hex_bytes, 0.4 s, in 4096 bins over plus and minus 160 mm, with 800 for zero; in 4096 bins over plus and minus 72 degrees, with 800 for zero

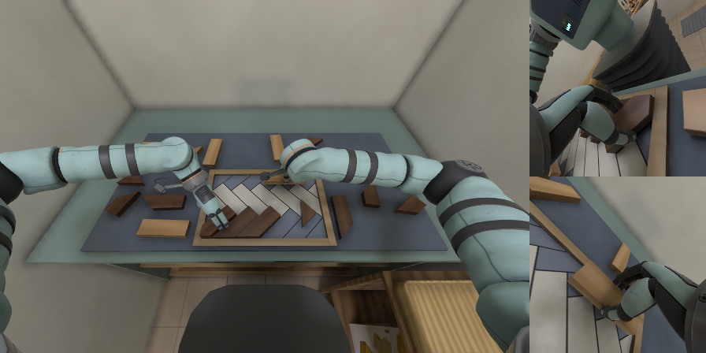R 65 451 337, 0 100 0, 1 0 100, 39, tips 13 13 104, 20 64 105, 5 65 105. L -133 474 195, 11 99 -12, -69 16 70, 42, tips 13 -11 105, 20 -65 105, 5 -65 106. Base. Head 0 45. Camera 513, 0 81 59, 100 0 0

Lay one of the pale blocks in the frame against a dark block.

85B7E37938027FF766B288008008008008008008008008007FA7F177680080080053D7FF83D8018017BE8018007BE802800800800800800
